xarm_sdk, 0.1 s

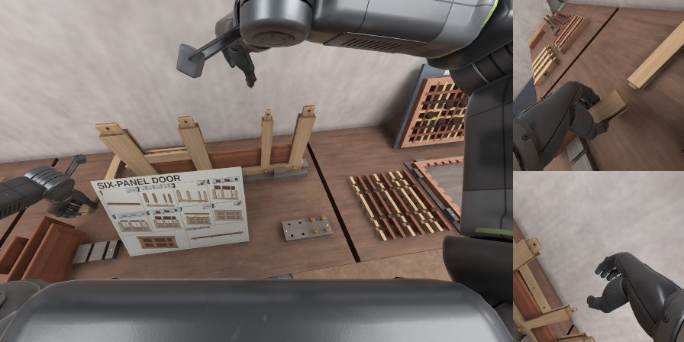R 450 33 495, 46 -10 -88, 77 55 33, 48, tips 15 15 124, 21 79 125, 4 79 125, -12 79 121, -28 81 109. L 319 620 79, -1 -13 -99, -9 -99 13, 31, tips 16 -24 124, 20 -70 125, 4 -69 125, -13 -69 122, -27 -68 109. Base. Head 0 55. Camera 63 2 672, 57 0 -82, 0 -100 0
right.set_servo_cartesian([450.4, 32.8, 494.6, 159.3, 19.3, 118.6])
right.set_gripper_position(428)
right.move_thumb(14.7, 15.4, 124.3)
right.move_index(21.3, 78.5, 125.3)
right.move_middle(4.2, 78.9, 124.9)
right.move_ring(-12.2, 78.9, 121.5)
right.move_little(-27.6, 80.7, 109.1)
left.set_servo_cartesian([319.1, 620.3, 79.3, 172.3, -0.1, -4.9])
left.set_gripper_position(272)
left.move_thumb(15.7, -23.7, 123.9)
left.move_index(20.3, -69.6, 124.9)
left.move_middle(3.9, -69.3, 124.5)
left.move_ring(-12.9, -68.9, 121.7)
left.move_little(-27.5, -67.6, 109.1)
base.move(0.0, 0.0, 0.0)
head.move(-0.1, 54.9)

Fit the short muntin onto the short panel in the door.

right.set_servo_cartesian([467.5, 48.3, 508.2, 162.1, 12.0, 114.2])
right.set_gripper_position(426)
right.move_thumb(14.6, 14.6, 124.4)
right.move_index(21.4, 78.3, 125.2)
right.move_middle(4.2, 78.7, 124.9)
right.move_ring(-12.3, 78.7, 121.5)
right.move_little(-27.7, 80.5, 109.1)
left.set_servo_cartesian([319.5, 618.1, 133.9, 171.9, -2.0, -5.4])
left.set_gripper_position(143)
left.move_thumb(15.7, -44.5, 118.1)
left.move_index(20.1, -57.9, 122.0)
left.move_middle(4.3, -64.2, 122.7)
left.move_ring(-12.4, -64.1, 120.6)
left.move_little(-27.6, -68.2, 109.0)
base.move(0.0, -0.1, 0.0)
